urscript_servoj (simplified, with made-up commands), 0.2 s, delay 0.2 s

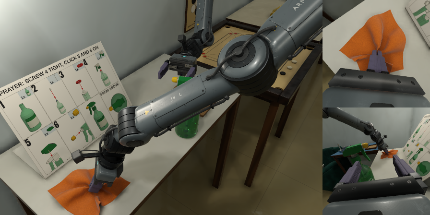R joints 40 39 -115 88 45 20 -127, 382 -25 184, 44 90 -4, 90 -44 -4, 92. L joints 45 21 -68 33 -26 -20 -101, 641 309 23, 44 3 -90, 7 -100 0, 3. Torso joints 598. Base. Camera 473 793 705, -4 -78 -63, -100 5 0
right: servoj([0.6911, 0.6888, -2.0084, 1.5429, 0.7876, 0.3558, -2.2097])
right: rq_move(6)
left: servoj([0.7842, 0.3712, -1.1857, 0.5704, -0.4544, -0.3484, -1.7541])
left: rq_move(248)
set_torso([0.598])
set_base([0.000, 0.000, 0.0000])

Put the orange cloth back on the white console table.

left: rq_move(127)
set_base([0.000, 0.000, 0.0001])
